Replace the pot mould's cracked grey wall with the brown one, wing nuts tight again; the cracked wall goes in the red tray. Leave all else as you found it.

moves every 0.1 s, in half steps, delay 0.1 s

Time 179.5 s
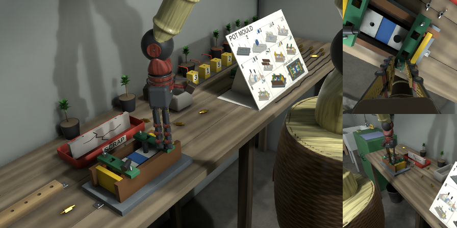C529 R486644477500600500520500598026e547491464

hold
hold
hold
hold
hold
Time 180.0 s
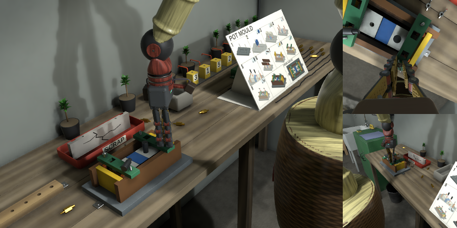C529 R486644477500600500520500598012e547490464

hold
hold
R502496501500506500500
R502496501500538500500
R502496501500574500500
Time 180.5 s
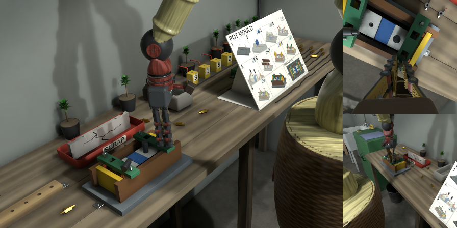C529 R486644477500600501536499593010e547491464

R502496501497594501500
R502496501497598501500
R502496501499598502500
R500496500499598502500
R500496500499598502500
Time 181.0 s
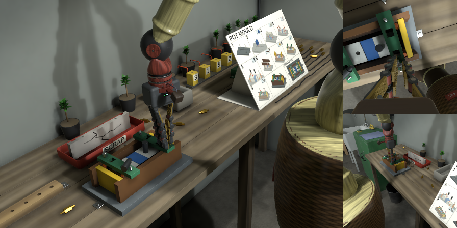C529 R486644477501600501591499542010e547491464

R500496500499594502500
R499496502499562502500
R501496503499528504500
hold
hold
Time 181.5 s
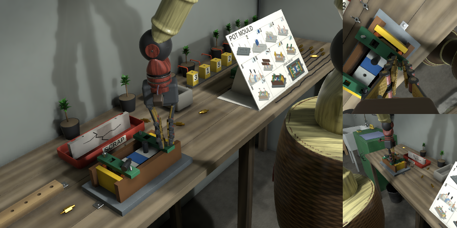C529 R486644477501600500600499500012e547491464

R501496503499504502514
hold
hold
hold
hold
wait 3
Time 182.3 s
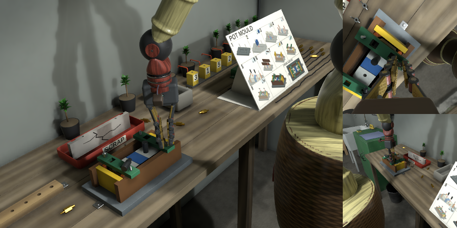C529 R486644477501600500600499499013e547491465

hold
hold
hold
hold
hold
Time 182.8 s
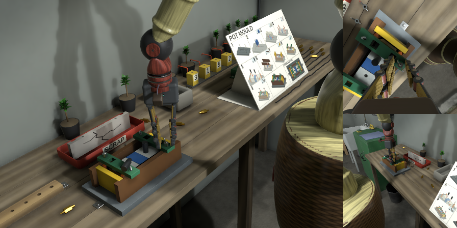C529 R486644477500600500600500498026e548491464

R504472501
R499450496
R472450475500508500500
R445474449500516500500
R422490434500520500500
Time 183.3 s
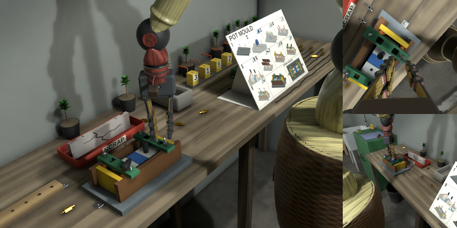C529 R478636470500600500600500491026e549488461

R419498431500520500500
R425498432500520500500
R433496439499520502500
R454502458497514501500
R477510478497508501500
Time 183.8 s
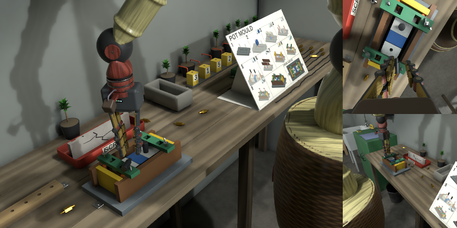C529 R461637456501600501597499476026e538494454

R492508493
hold
R502496501
hold
R502498501
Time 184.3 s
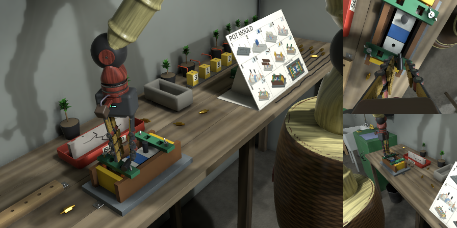C529 R460638455500600500597500475026e536496454

R501506503
R503516503500502500500
R503518503
R503516503
R504514501
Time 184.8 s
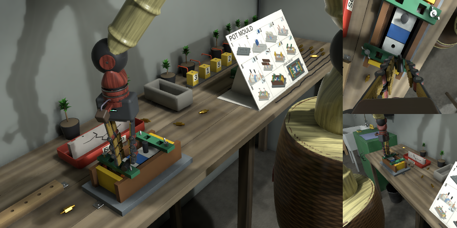C529 R460642455500600500597500474026e534498454

R504512501
R502506501
hold
hold
R504496501499500502474
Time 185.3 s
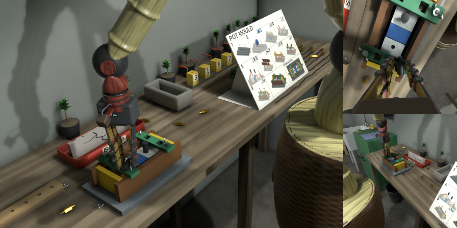C529 R460644455500600500597500474026e533499454

hold
R504496501500500500500
hold
hold
hold
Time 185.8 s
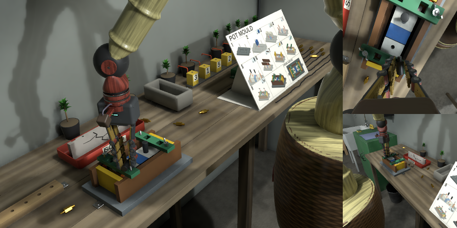C529 R460644455500600500597500474016e533499454

hold
hold
hold
hold
hold
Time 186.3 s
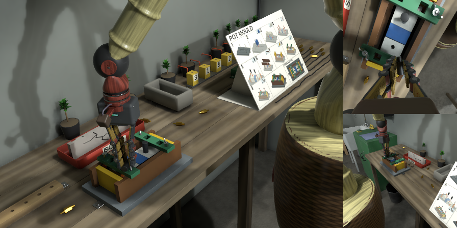C529 R460644455500600500597500474015e533499454

hold
R503478503500496500500
R507462504500484500500
R521464513500448500500
R535484522500412500500
R542496528500392500500
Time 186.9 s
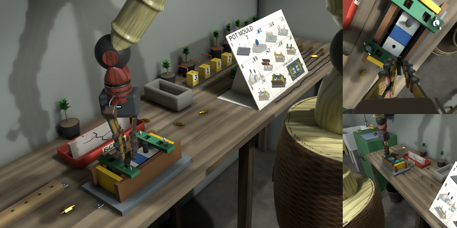C529 R464639457500600500600500508015e538495455

R539500529500390500500
R536508526501400498500
R531518520501416498500
R519526512500450500500
R509530505502480501500
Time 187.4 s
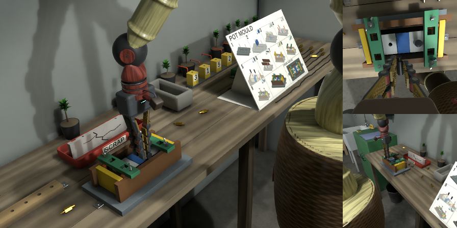C529 R472644463500600500565500576015e540494458

R504526501
R503518499
R502506501
hold
hold
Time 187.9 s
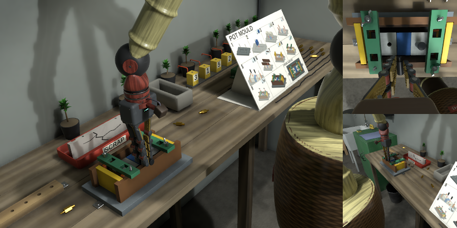C529 R472647463500600501564500577015e538496458

R504498501498500499511
hold
hold
hold
hold
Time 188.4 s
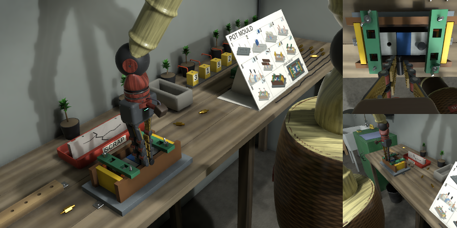C529 R472647463500600500564500577021e538496458

hold
hold
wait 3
R501478503
R502460501501496503500
R505454497503476503500
